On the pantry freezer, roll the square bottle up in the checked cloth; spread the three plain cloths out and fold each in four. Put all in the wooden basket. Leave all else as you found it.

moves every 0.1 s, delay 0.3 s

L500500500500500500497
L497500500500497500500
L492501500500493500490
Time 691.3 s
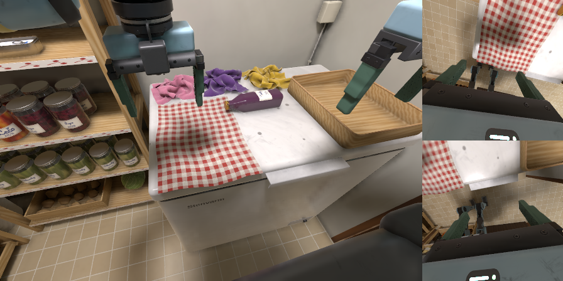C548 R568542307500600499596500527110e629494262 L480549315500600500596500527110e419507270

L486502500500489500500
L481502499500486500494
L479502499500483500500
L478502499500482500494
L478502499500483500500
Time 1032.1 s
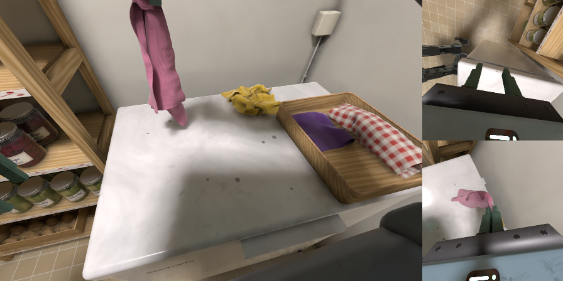C548 R476514345484579559500440580002e558495302 L419567280500600500473500596044e367525225

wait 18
L503500503503497500500
L507499506506494500497
L512498509508491500500
L514498511510488500500
L515498512511487500500
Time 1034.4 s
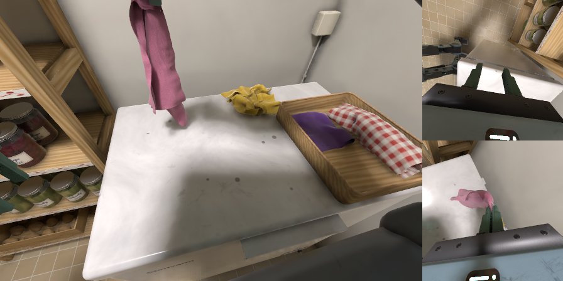C548 R476514345484579559500440580002e558495302 L420567281500600502472499596044e367525225

L515498512512488500500
L515498512512488500500
L515498512511488499496
L516498513511488499500
L515498513511487500500e509493515
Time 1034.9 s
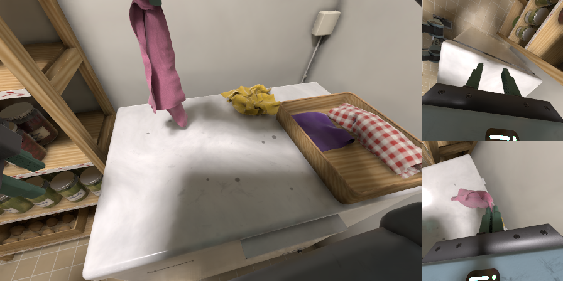C548 R476514345484579559500440580002e558495302 L427566287498598520452481586041e369524228

L516498512512487500500e510490515
L516497512512488499500
L516497512511489498500
L517498512512489496497
L518498512512490494500
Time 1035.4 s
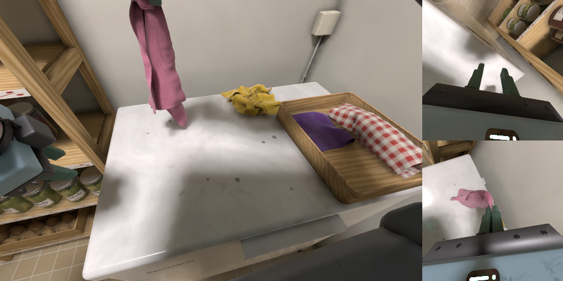C548 R476514345484579559500440580002e558495302 L435565294491591540434465566037e373520236

L518498512512490494497
L519498512512490494500
L520498513512491493500
L520497513512491493500e516497518
L519497512513490494500e519496520
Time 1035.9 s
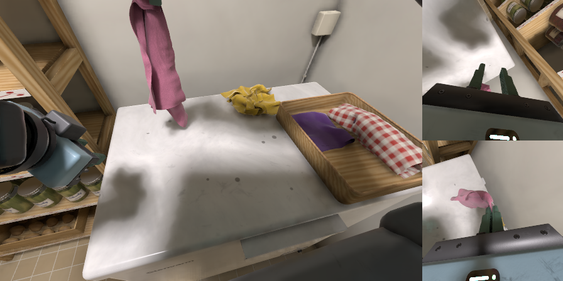C548 R476514345484579559500440580002e558495302 L445563301487581557419458542034e379519245

L518497512513490494497e521501521
L517497512512490494500
L515497511512490494500
L514497510512491494500
L513498510512491493500
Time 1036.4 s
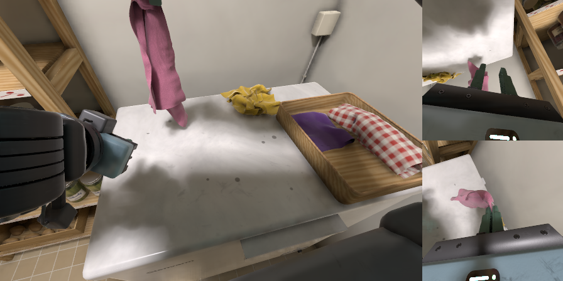C548 R476514345484579559500440580002e558495302 L455562308484568572409461516031e388519256

L512498511513492493500e518498513
L513498513513493492500e521492511
L514498514513494492497e520490510
L513499513513495492500e520491509
L511499512514495492500e518491508
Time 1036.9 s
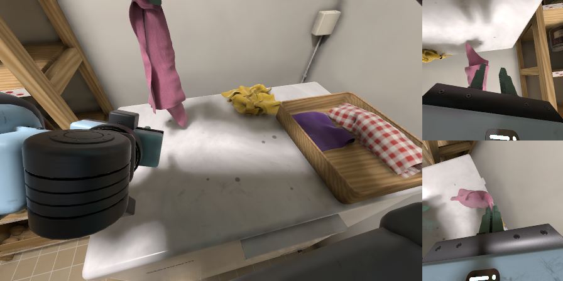C548 R476514345484579559500440580002e558495302 L463560314478552583404472492031e399520265

L508500511513496492500e519494507
L505500509511496493500e515492505
L503499506508497494500e512493503
L501500504506498496500e508496502
Le504499501
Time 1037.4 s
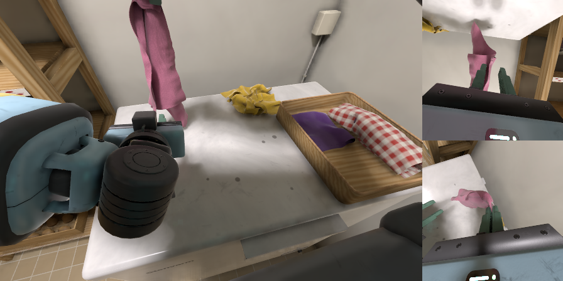C548 R476514345484579559500440580002e558495302 L469560321475533591403491477028e410516270

L500500501
hold
hold
L498502502e502497499
L496504505e501494498
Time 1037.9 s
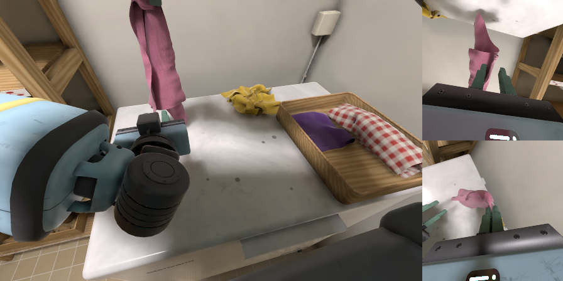C548 R476514345484579559500440580002e558495302 L470560323474526593404500473028e414514271

L494505508e498497498
L493505510e497503499
L493505512e496503499
L495505512
L496504512
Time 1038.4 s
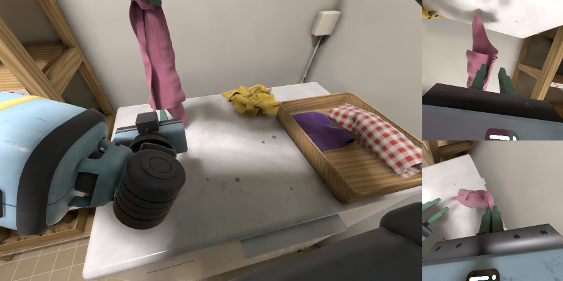C548 R476514345484579559500440580002e558495302 L468561325474526593404500473028e414513271

L497505513
L497504512
L497503511
L497501508
L498501506
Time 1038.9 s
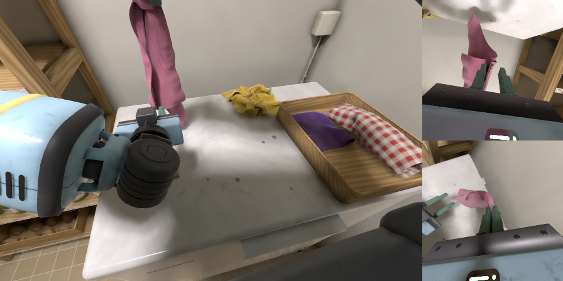C548 R476514345484579559500440580002e558495302 L465564333474526593404500473028e412515271

hold
hold
hold
L500500500500499499491
hold
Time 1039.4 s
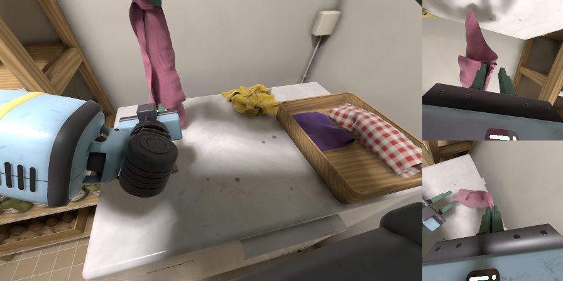C548 R476514345484579559500440580002e558495302 L464565336474526593404500473028e411516271

L500500500501500500493
hold
L500500500500500500500
hold
L501500500500500500494
hold
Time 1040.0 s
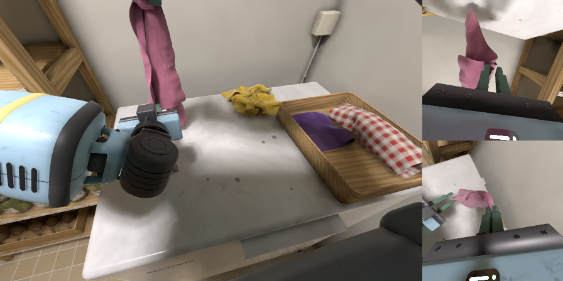C548 R476514345484579559500440580002e558495302 L464565336474525593404500473014e411516271

L500500500500500500497
hold
L500500500500500500497
hold
hold
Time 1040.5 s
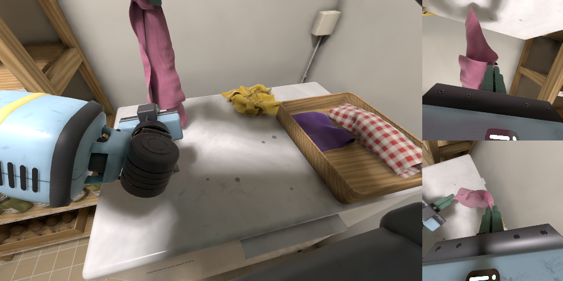C548 R476514345484579559500440580002e558495302 L464565336474525593404500473002e412516271

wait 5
R503500501500499499500 L496498499497501502500
R507501501 L492496497494503505500e492486491
R511503501500498498500 L488493495492504508500
R514504501500498498500e514500501 L487491494490505511500
R515504501500498498500e516500501 L487490495489506511500
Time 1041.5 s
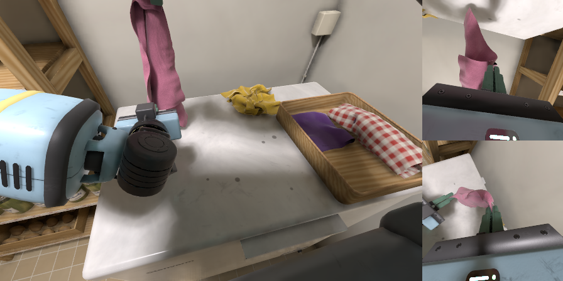C548 R476514346484579559499440580002e558495302 L464564336474527593404499473002e411516270

R515504501499497498500e516501501 L487489495489506511500
R515505501499497498500 L489489495489505511500
R515505501500498498500 L491489496489505511500e491489487
R515505501500498498500 L493488497490506511500e488496489
R514506501 L495488498490507511500e488500491
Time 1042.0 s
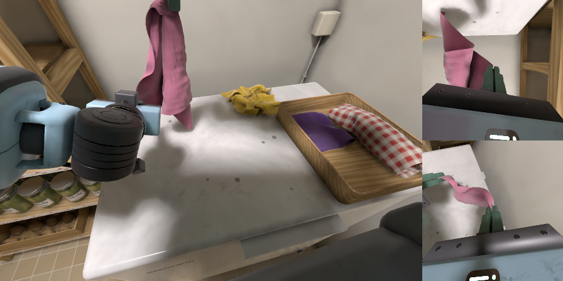C548 R485516346484580558493440580002e566495303 L456559333477540589404475487002e404505262

R513506501499499499500 L496489498490508511500e490502493
R513506500499498498500 L497489498491509510500e489503493
R514506500 L497489499491509510500e490503494
R514507500500499499500 L497488499490509510500e492504496
R513507500500499499500 L498488498490509510500e494503497
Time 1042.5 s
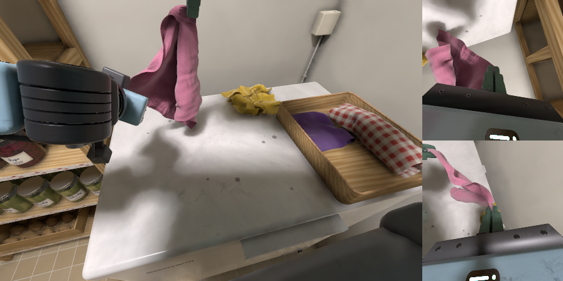C548 R492519347484581557489441580002e574497303 L453552331479553582411455506002e398502256

R513507500499499499500 L497488498491509511500e497498496
R512507500499498498500 L497488499491509511500e499498498
R511506500 L499487499490509510500e500500500
R510506499499499499500 L499488499490509510500e502498500
R510506499499499499500 L500488499491510510500
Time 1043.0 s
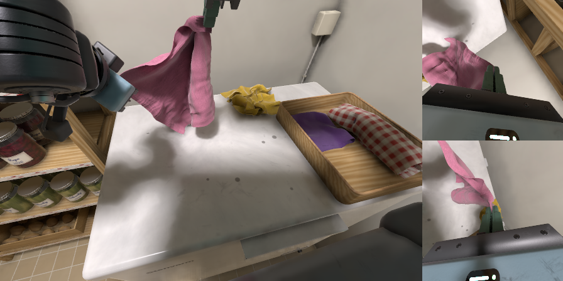C548 R499523347485581556486442580002e581500304 L452547330481562576422443527002e395503253

R510505499499498499500 L501487499491511509500
R509505499 L501487498491511508500e501498500
R508506498499499499500 L500487499492511507500e500504503
R508506498499499498500 L499488499492512507500e502502503
R507505498 L500488499491512508500
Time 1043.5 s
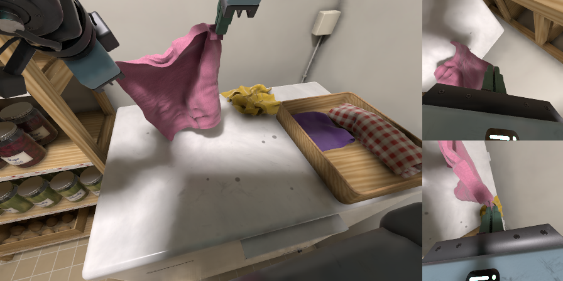C548 R505526347485582554482443580002e587502303 L452539329482572567441438551002e396501253

R507504498500499499500 L501488499491511508500
R507504498500498499500 L501489499492510507500
R505504498499498499500 L500490499493510506500
R502503498 L499493500495508505500
R501502499 L500495500496505504500
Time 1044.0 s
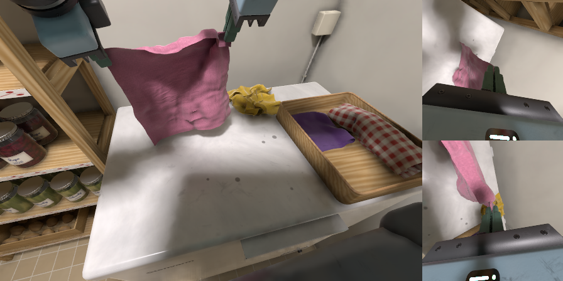C548 R509529345486583553479445581002e591504303 L452532329486581557465442574002e398500254

hold
R501500500 L501499500500501501500
hold
hold
hold
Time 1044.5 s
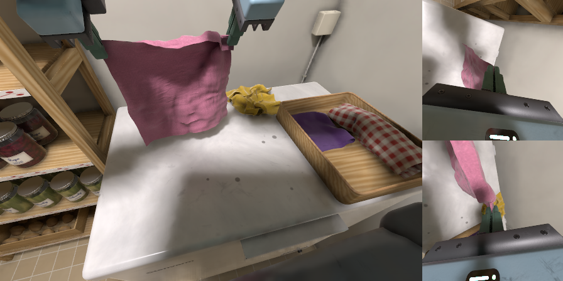C548 R510530345485584552477446581002e592505303 L452529328485584552477446581002e400498255

hold
hold
hold
hold
hold
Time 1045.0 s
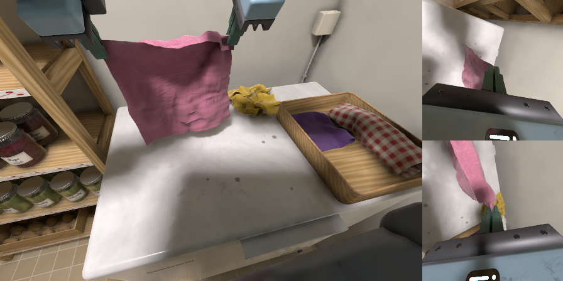C548 R511530345485584552477446581002e593505303 L452529329485584553478445581002e400498255

hold
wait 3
R500504505499500499500 L498499504
R499508509 L496499507499500500500
R499516509498500499500 L495500507498500499500
R500521506497500499500 L497502504
